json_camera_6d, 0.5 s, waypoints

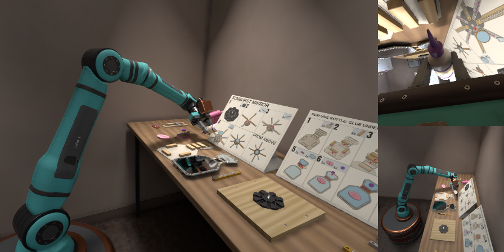R 108 20 1114, 50 70 -51, 79 -14 60, 39. Base. Camera 408, 6 -96 -27
{"arm": {"position": [0.108, 0.020, 1.114], "rotation": [-0.346, 0.705, 0.620, 0.791, -0.137, 0.596], "gripper": 0.039}, "base": [0.000, 0.000, 0.000]}

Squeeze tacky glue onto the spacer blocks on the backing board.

{"arm": {"position": [0.115, 0.022, 1.110], "rotation": [-0.307, 0.767, 0.563, 0.788, -0.127, 0.602], "gripper": 0.029}, "base": [0.000, 0.000, 0.000]}
